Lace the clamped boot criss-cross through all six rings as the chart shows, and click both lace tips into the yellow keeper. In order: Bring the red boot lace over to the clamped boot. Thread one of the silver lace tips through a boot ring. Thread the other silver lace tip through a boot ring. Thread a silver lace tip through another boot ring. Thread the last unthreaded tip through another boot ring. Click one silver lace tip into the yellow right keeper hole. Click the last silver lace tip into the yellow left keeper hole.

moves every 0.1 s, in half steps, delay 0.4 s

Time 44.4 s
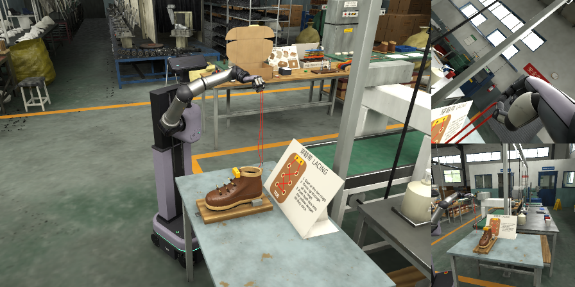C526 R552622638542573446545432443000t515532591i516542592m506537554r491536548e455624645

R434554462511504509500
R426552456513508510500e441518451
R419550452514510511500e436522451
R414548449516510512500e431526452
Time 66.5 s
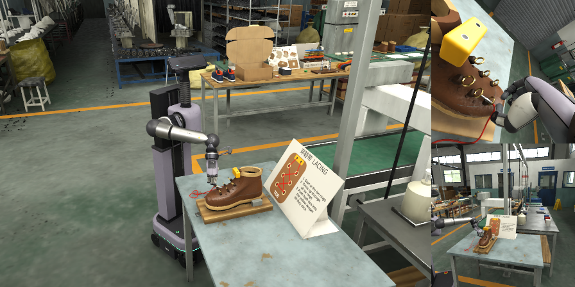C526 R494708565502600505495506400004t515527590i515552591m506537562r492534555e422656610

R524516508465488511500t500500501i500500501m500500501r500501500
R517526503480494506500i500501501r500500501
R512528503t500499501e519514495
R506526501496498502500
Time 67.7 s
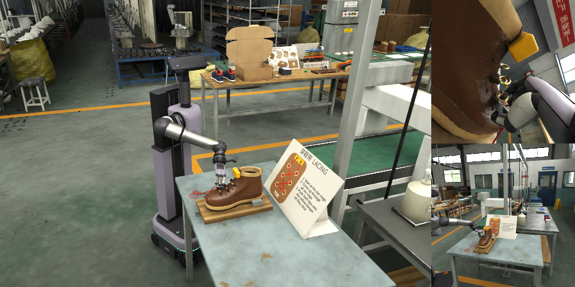C526 R501714565490595469508470405003t515528591i515551592m505536563r492534555e431654611

hold
Rt500504500i501495500
Rt500503500i500495500
Rt500503500
Rt500500499i500499499
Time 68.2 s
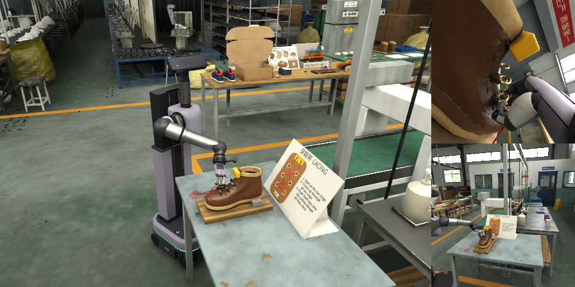C526 R500714565490595469508470405000t515532591i516547592m505536563r492534555e431654611

Rt500502498i500498498m500500498r500500498
Rm500500497
Rt500503498i500496498r500500497
Rm500500497
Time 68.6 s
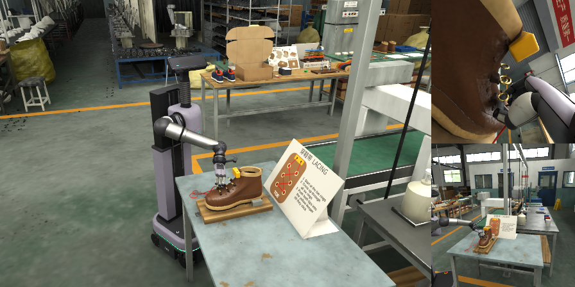C526 R500714565490595469508470405000t515533591i516545593m505536563r492534555e431654611

Rr500500498
Ri501497498m500500498r500501498
hold
hold
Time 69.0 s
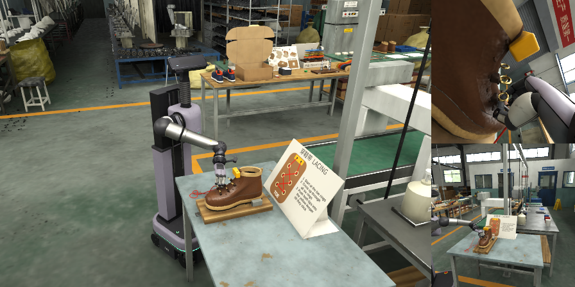C526 R500714565490595469508470405000t514533591i516544592m505537560r492534553e431654611

R500494500505500484500t501504498i501496498m500500499
R500492500512500470500r500500499
R500490500517500457500i500496498m500500499
R500490500520500453500m500500499
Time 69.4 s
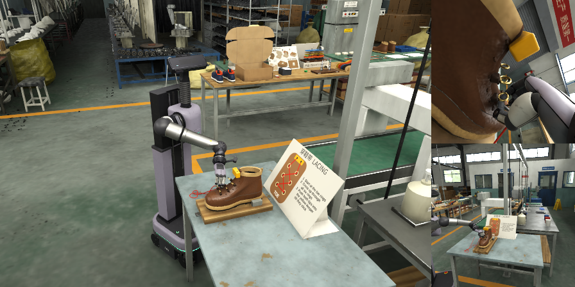C526 R500714565490595469508470405000t514533591i516544592m505537558r492535551e431654611

R501488498521500452500
R501488498521500452500
R498488499521500452500
R498488499521500452500
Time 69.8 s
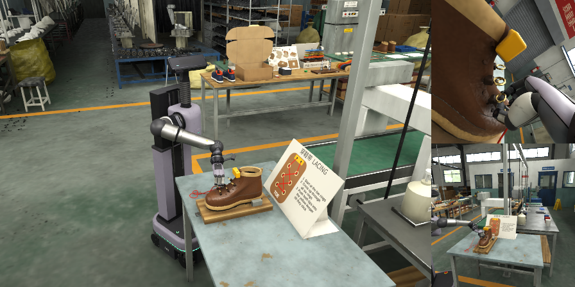C526 R501713565508597476503476403000t515533591i516544592m505537557r492535550e424656610

R498490499521498452500
R498490499519498451500
R498490499519498451500
R500490500519500451500
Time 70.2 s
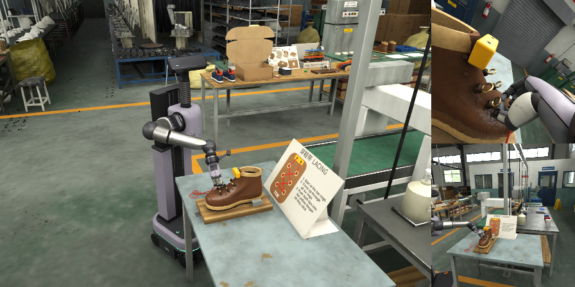C526 R502711565534593487498487401000t515533591i516544592m505537556r492535550e414660610

R501488498519500451500
R503486499518502452500
R504482498515504460500
R507478497510506469500
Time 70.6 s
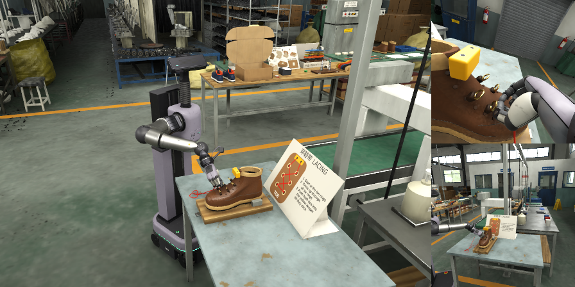C526 R502710564558582497497499400000t515533591i516544592m505537556r492535550e406666611

R507480497506506478500
R507478497
R504474500499492494500
R503470507495476504500
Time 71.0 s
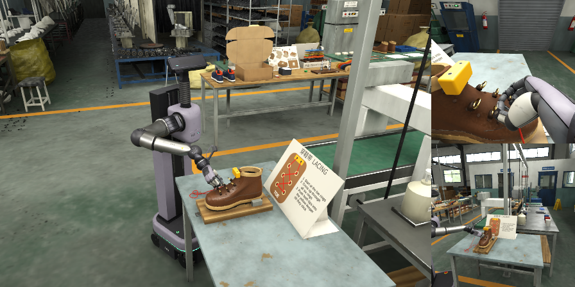C526 R503707564575566502496508400000t514533591i516544592m505537556r492535550e401669612

R502468513492460509500
R498466518487446513500
R499466521484440514500e493500503
R500468523484436514500e500502500
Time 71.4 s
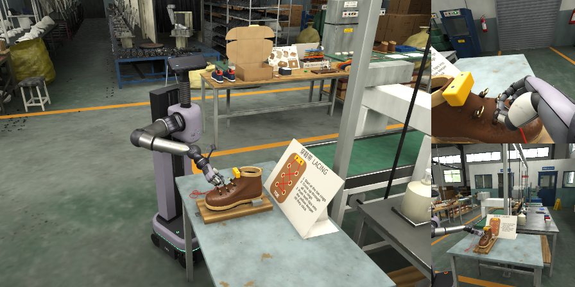C526 R504703564578563505499509400000t514533591i516544592m505537556r492535550e400669612

R501472533481438519500
R500478545479444527500
R498488560473452535500
R498498572469458542500
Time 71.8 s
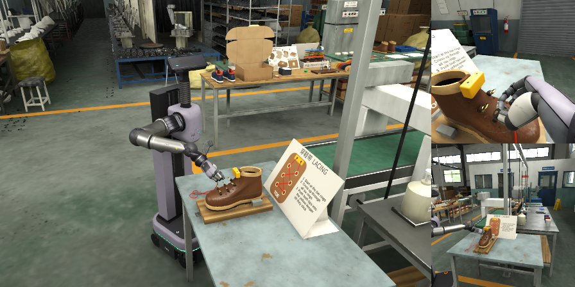C526 R504699567569569523528503404000t514533591i516544592m505537556r492535550e399669613

R498510576466462547500
R501520578465464549500
R509538581468470544500
R515556582472474534500
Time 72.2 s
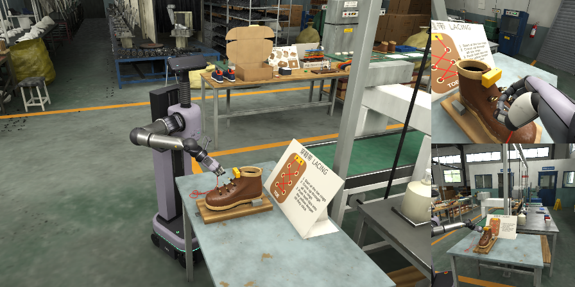C526 R503697575548583529554499416000t514533591i516544592m505537556r492535550e400667612

R524574583473478528500
R529584582475480525500e542490489
R532590581476480523500
R533594579477480521500
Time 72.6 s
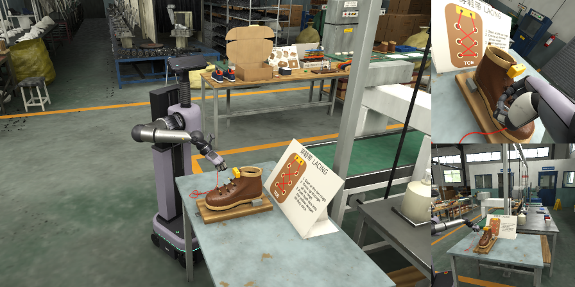C526 R503703587522596520568499427000t514533591i516544592m505537556r492535550e403663612

R529594567479482518500
R522594551483486516500
R514592527489490510500
R506590509
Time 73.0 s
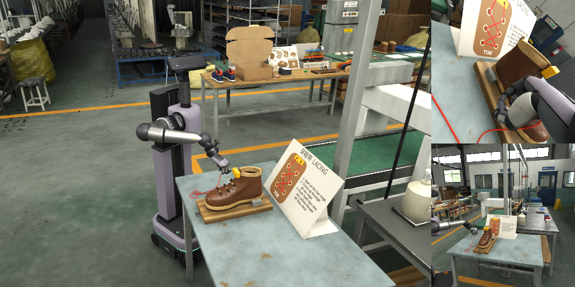C526 R507717599507599508576500435000t514533591i516544592m505537556r492535550e411661610

R501580494
R497568489
R497552489
R499538490
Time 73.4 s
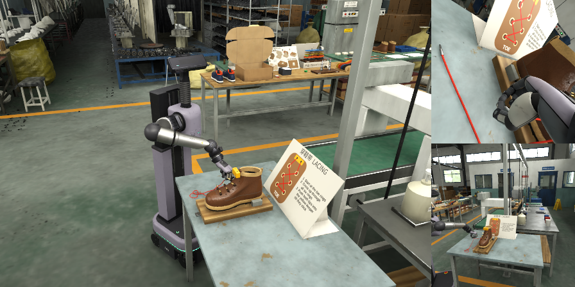C526 R510732605500600501580500440000t514533591i516544592m505537556r492535550e420662609

R500524493
hold
hold
hold
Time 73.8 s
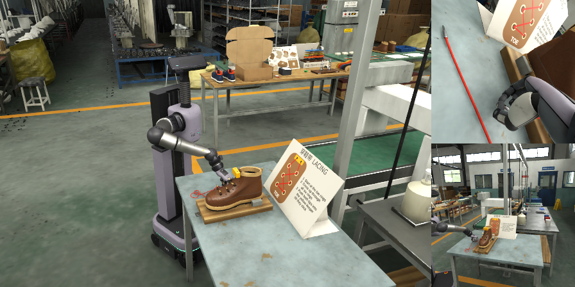C526 R509741603500600501580500440000t514533591i516544592m505537556r492535550e423665607

hold
hold
Rt500502499i500498498
Rt499500500i500499500
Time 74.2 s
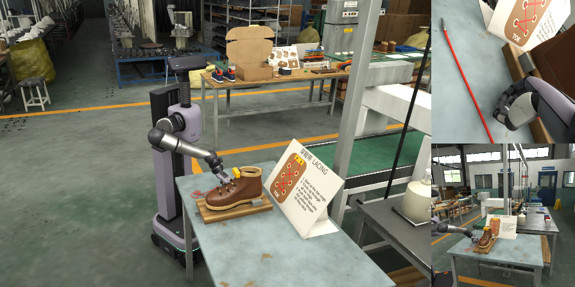C526 R509743602500600501580500440000t515533591i516544592m505537556r492535550e423666607

Rt500498500i500502500
Rt500497500i499503500
Rt500495500i499505500
Rt500494500i499508500m500500502r500499502
Rt500496500r500499504
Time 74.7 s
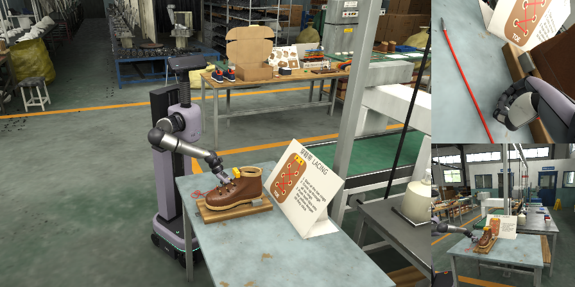C526 R509743602500600501580500440000t514532591i516544592m505537556r492535550e423666607

Rr500499504
Rm500500504r500500503
Rm500500504r500500502
R499492502
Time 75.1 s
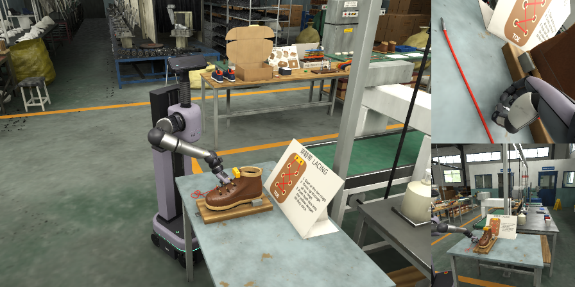C526 R509743602500600501580500440005t514527591i515552592m505537558r492534552e423666607

R499478502r500500501
R499464502m500500501e486492503
R501456503
R501460503
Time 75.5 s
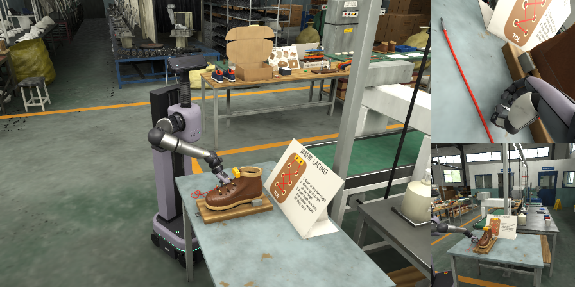C526 R509743602500600501580500440006t514526591i515553592m505536561r492534555e423666607

R502472501
hold
hold
hold
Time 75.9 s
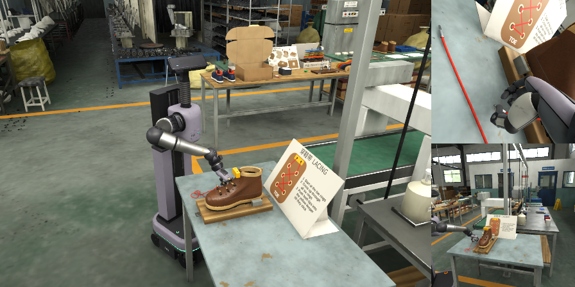C526 R509737602500600501580500440006t514526591i515553592m505536562r492534555e421664608

hold
R528490534498518499500
R556484565498534499500
R581478593499546502500
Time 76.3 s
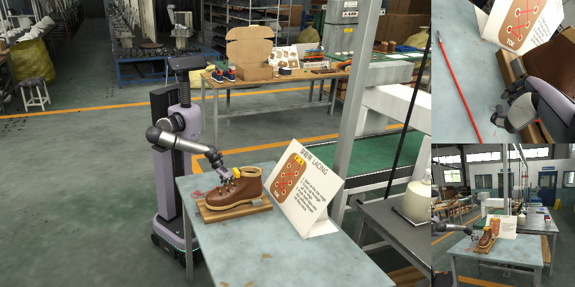C526 R509735602500600501580500440006t514526591i515553592m505536562r492534555e421663608

R589474603500552500500e650476527
R593474605500554500500e653476541
R588476604498552499500e649486552
R574492589498544499500
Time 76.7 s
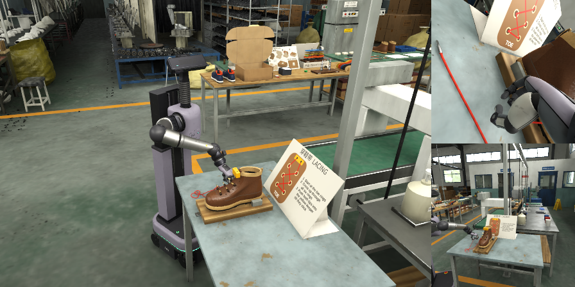C526 R516734609500600500571500430006t514526591i515553592m505536562r492534555e431661609

R557512571498534499500
R535538545500522500500
R517554525
R505546510
